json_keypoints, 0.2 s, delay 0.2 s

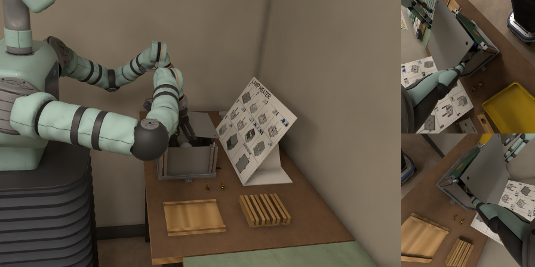R 476 -74 194, 20 -57 -80, 40 79 -46, 23, tips 46 87 63, 22 120 83, 4 127 88. L 476 290 194, 20 56 -80, -39 79 46, 25, tips 47 -87 63, 22 -122 80, 4 -127 85. Base. Camera 298 -986 708, 21 86 -46, 98 -19 8
{"right": {"points": [451.6, -6.0, 290.2, 467.3, -91.2, 204.4, 484.6, -56.9, 184.4], "thumb": [46.1, 87.1, 63.0], "index": [22.4, 119.5, 82.9], "middle": [3.6, 126.5, 88.4]}, "left": {"points": [451.7, 222.6, 290.2, 466.9, 308.1, 204.4, 484.6, 272.5, 183.8], "thumb": [46.6, -87.0, 62.6], "index": [22.1, -121.8, 80.1], "middle": [3.6, -126.8, 84.7]}, "base": [0.0, 0.0, 0.000]}

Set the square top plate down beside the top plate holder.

{"right": {"points": [445.9, -30.7, 293.4, 461.5, -116.8, 207.7, 480.6, -77.3, 185.6], "thumb": [47.0, 87.0, 62.9], "index": [24.4, 124.6, 72.9], "middle": [4.6, 134.5, 77.4]}, "left": {"points": [446.8, 192.9, 293.1, 462.2, 278.9, 207.2, 481.3, 239.0, 184.9], "thumb": [47.6, -86.9, 62.6], "index": [24.1, -124.3, 76.2], "middle": [3.6, -133.2, 78.0]}, "base": [0.1, 0.2, 0.000]}
